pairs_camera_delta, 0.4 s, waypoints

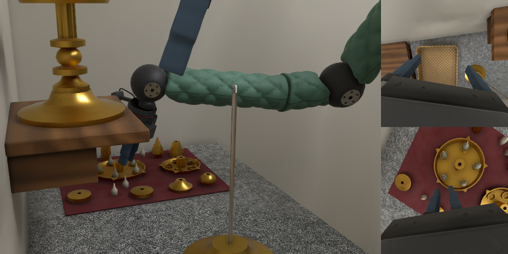R -160 78 1091, -31 86 40, 41 -25 88, 21. L -13 -64 408, -34 93 13, -2 -15 99, 110. Base. Camera 1205, 0 -96 -27

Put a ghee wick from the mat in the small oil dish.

R: position x=-22 y=+31 z=-67 | L: position x=+0 y=+0 z=-1 | base forward=+0 left=+0 turn_left=+0.0
